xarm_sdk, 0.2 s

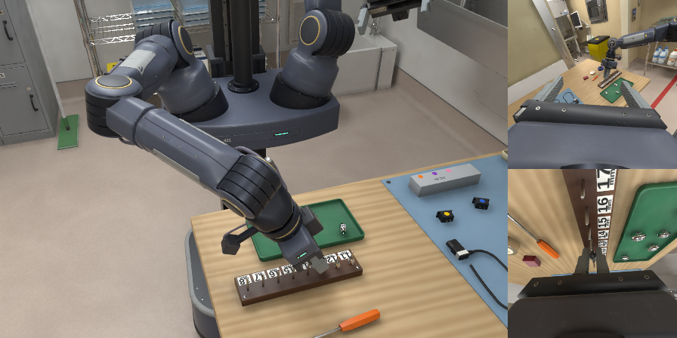R 621 14 46, -5 51 -86, -100 -9 0, 12. L 300 249 332, 85 -48 -20, -52 -78 -34, 110. Camera 1107 -177 625, -79 14 -60, 19 98 -2
right.set_servo_cartesian([621.1, 14.3, 46.0, -180.0, 31.0, -84.8])
right.set_gripper_position(94)
left.set_servo_cartesian([299.6, 249.0, 332.2, -120.3, -66.6, -91.1])
left.set_gripper_position(850)

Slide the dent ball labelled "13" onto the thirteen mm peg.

right.set_servo_cartesian([621.2, 14.8, 38.0, -179.8, 23.5, -84.7])
right.set_gripper_position(64)
left.set_servo_cartesian([299.4, 249.2, 332.2, -120.2, -66.6, -91.2])
